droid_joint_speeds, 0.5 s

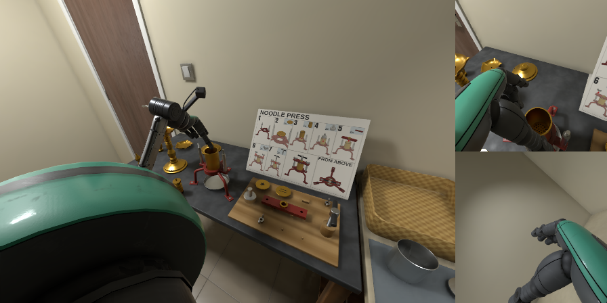R joints 6 13 62 128 87 -63 44, 385 -449 376, 71 70 11, 67 -71 21, 96, tips 15 -12 123, 21 106 124, 4 106 125, -13 107 122, -28 104 102. L joints -5 40 56 124 39 -96 54, 368 561 236, 45 -18 -88, -40 -91 -1, 71, tips 15 12 123, 16 -105 124, 6 -44 79, -10 -40 66, -21 -39 60. Torso joints 265. Base. Head 52 29. Camera 102 71 520, 49 69 -53, 78 -62 -8

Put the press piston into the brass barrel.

[0.00, 0.00, 0.00, 0.00, 0.00, 0.00, 0.00, 0.00, 0.000, 0.000, 0.000, 0.000, 0.000, 0.000, 0.000, 0.000, 0.000, 0.000, 0.000, 0.000, 0.000, 0.000, 0.000, -0.01, 0.01, -0.08, 0.09, -0.03, -0.03, 0.06, 0.44, 0.000, -0.028, 0.001, 0.001, 0.027, 0.002, 0.000, -0.001, -0.002, 0.000, 0.000, 0.000, 0.000, 0.000, 0.000, 0.000, 0.000, 0.000, 0.000, 0.00, 0.00]
